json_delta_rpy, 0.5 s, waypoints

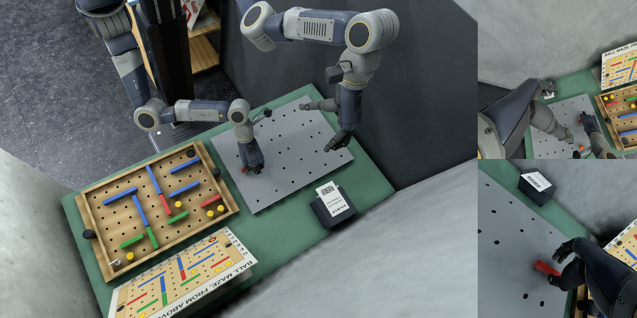R 547 37 70, 0 0 -100, 100 -2 0, 31, tips 15 24 125, 24 70 126, 7 70 125, -10 40 66, -21 39 60. L 648 97 464, -30 -29 -91, -93 -13 34, 96, tips 15 12 123, 21 -106 124, 4 -106 125, -13 -107 122, -28 -104 102. Base. Camera 808 -269 1035, -29 26 -92, 50 86 8

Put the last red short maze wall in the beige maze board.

{"right": {"position": {"x": 0.0, "y": 0.0, "z": -20.0}, "grip": 0.19, "thumb": {"thumb_x": 0.1, "thumb_y": 6.9, "thumb_z": 0.0}, "index": {"index_x": 0.0, "index_y": -8.1, "index_z": 0.1}, "middle": {"middle_x": 0.0, "middle_y": -5.0, "middle_z": 0.0}, "ring": {"ring_x": 0.0, "ring_y": -0.1, "ring_z": 0.0}, "little": {"little_x": 0.2, "little_y": 0.0, "little_z": 0.0}}, "left": {"position": {"x": -0.1, "y": -0.6, "z": 0.1}, "rotation": {"roll": -0.2, "pitch": -0.3, "yaw": -0.1}}, "base": {"forward": 0.1, "left": 0.4, "turn_left": 0.0}}
